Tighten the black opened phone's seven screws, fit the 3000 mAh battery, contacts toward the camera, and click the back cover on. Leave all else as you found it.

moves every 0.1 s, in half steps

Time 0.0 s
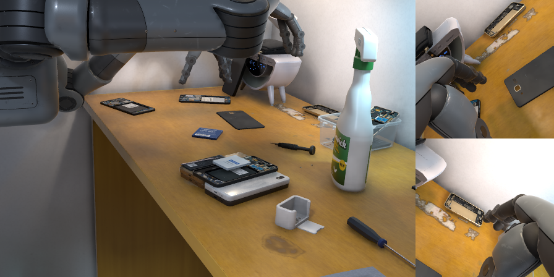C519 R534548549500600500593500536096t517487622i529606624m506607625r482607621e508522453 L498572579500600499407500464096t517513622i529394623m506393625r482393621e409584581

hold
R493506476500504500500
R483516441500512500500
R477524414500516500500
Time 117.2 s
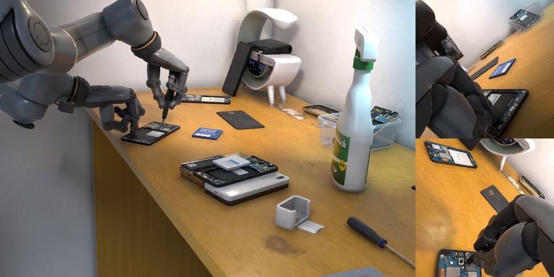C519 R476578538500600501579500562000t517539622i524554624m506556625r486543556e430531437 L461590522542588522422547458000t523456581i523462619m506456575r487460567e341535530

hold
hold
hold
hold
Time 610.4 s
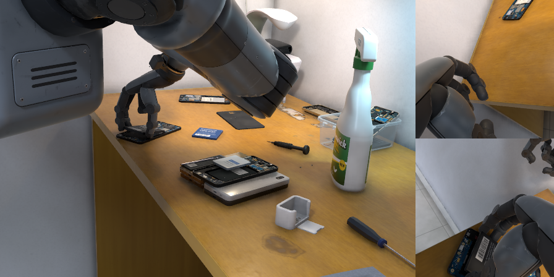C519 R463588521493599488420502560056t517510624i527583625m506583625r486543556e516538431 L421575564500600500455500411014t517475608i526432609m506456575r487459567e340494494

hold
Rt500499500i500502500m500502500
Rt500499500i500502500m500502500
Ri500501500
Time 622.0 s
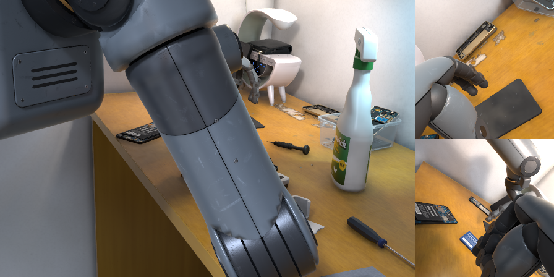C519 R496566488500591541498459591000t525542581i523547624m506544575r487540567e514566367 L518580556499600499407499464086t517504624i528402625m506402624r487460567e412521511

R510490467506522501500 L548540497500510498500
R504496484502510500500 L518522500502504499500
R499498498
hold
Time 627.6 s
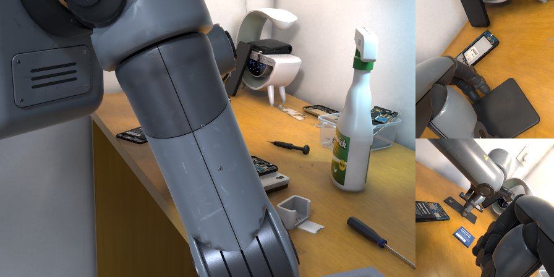C519 R497565485502591542504458591000t525542581i523547624m506544575r487540567e509568362 L495590568501600500492500400063t517493623i527414625m506414624r487460565e409534507

L456508510500464500500
L446508512500468500500
L440508510500470502500
L441508506500470502500
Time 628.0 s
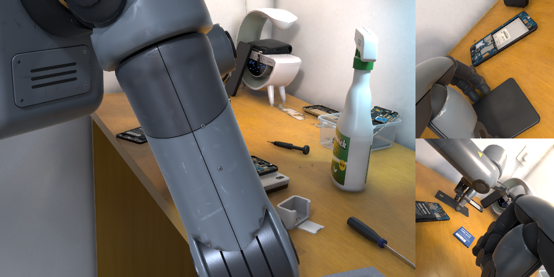C519 R497565485502591542504458591000t525542581i523547624m506544575r487540567e509568362 L484590570501600500516500401063t517494623i527414625m506414624r487460565e405536506

L441508505500470502500
L440508502500470502500
L441508498500474502500
L440508494500482502500
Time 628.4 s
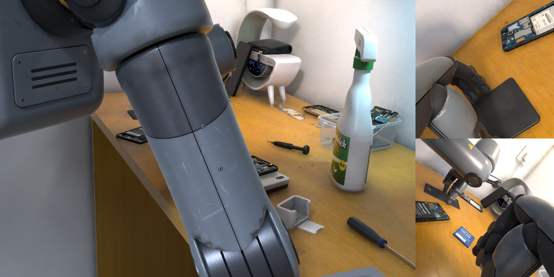C519 R497565485502591542504458591000t525542581i523547624m506544575r487540567e509568362 L471590570501600500537500407063t517494623i527414625m506414624r487460565e399538506

L441508490500490500500
L442508486
L443508482
L443508480
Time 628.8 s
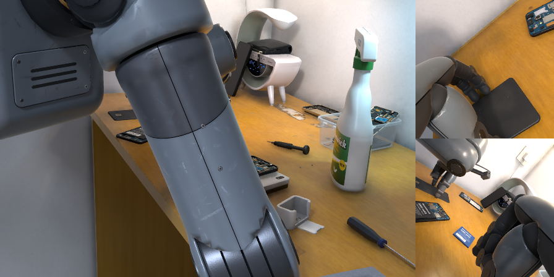C519 R497565485502591542504458591000t525542581i523547624m506544575r487540567e509568362 L460590567501600501540500408063t518494623i527414625m506414624r487460565e388540505

L443508480
L443508480
L443508478
L445508479498500501500
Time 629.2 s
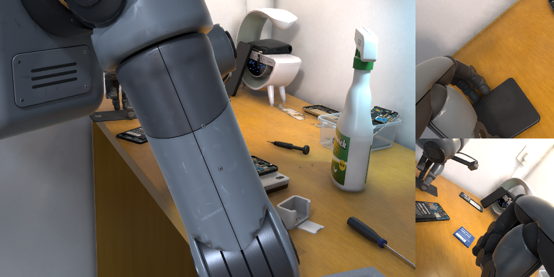C519 R497565485502591542504458591000t525542581i523547624m506544575r487540567e509568362 L449590562501600501540500408063t518494623i527414625m506414624r487460565e376541503

L461508484
L481508493
hold
hold
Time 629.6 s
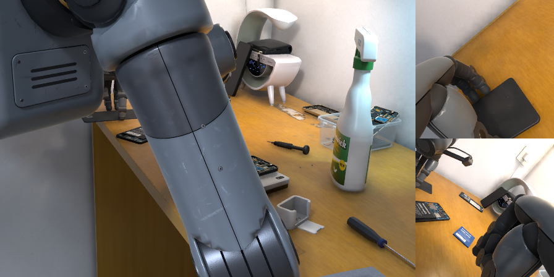C519 R497565485502591542504458591000t525542581i523547624m506544575r487540567e509568362 L445590561501600500540500408063t517494623i527414625m506414624r487460565e371541502

hold
L487508495
L472508487499498504500
L472506487
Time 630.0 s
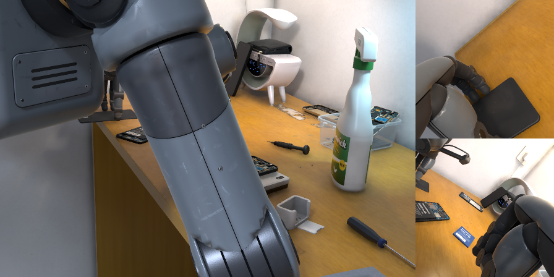C519 R497565485502591542504458591000t525542581i523547624m506544575r487540567e509568362 L442590560500600500540500409063t518494623i527414625m506414624r487460565e369541501

L485508494
hold
hold
L500502500
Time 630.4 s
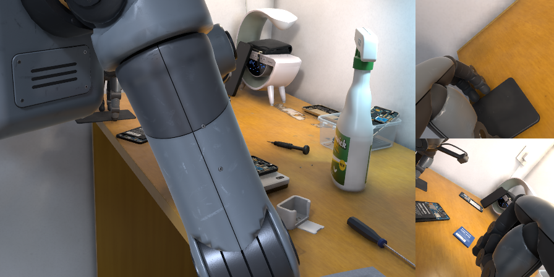C519 R497565485502591542504458591000t525542581i523547624m506544575r487540567e509568362 L441590559500600500541500409063t518494623i527414625m506414624r487460565e367541500

L498502500i500501500
Lt499501500i500498500m500498500r500500501
Lt500506501i501493501m500493501
Lt500510500i501490500m500489500r500500502
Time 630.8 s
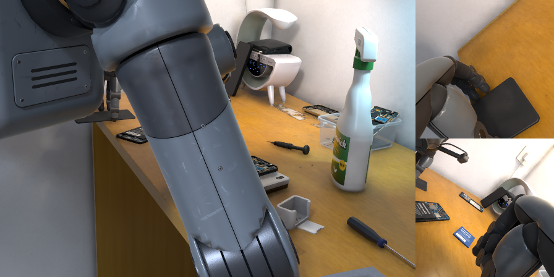C519 R497565485502591542504458591000t525542581i523547624m506544575r487540567e509568362 L441590559499600500541500409071t517497624i528409625m506411625r487460566e367541500

Lt500509500i501492500m500490500r500500501
Lt500505500m500491500
hold
Lm500496500
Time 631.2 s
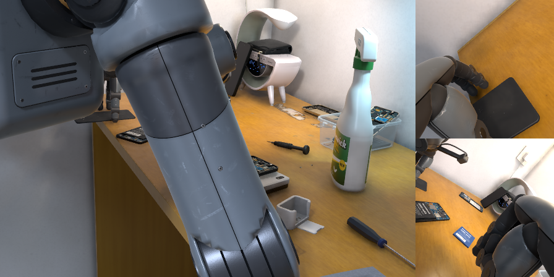C519 R497565485502591542504458591000t525542581i523547624m506544575r487540567e509568362 L441590559499600500541501409085t517504624i528403625m506402624r487460567e367541500

hold
Lt500499500m500499500
L498502500t500497500i500501500m500502500r500500499
L491498496r500500497
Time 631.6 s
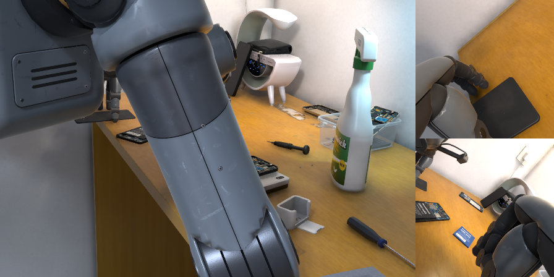C519 R497565485502591542504458591000t525542581i523547624m506544575r487540567e509568362 L440590559499600500540500409084t517502624i528404625m506401624r487460566e367541500

L483496492m500503500
L476494488t500498500i500501500m500503500r500500497
L472498487t500502500i500499500m500500501r500500503
L472498487r500500503
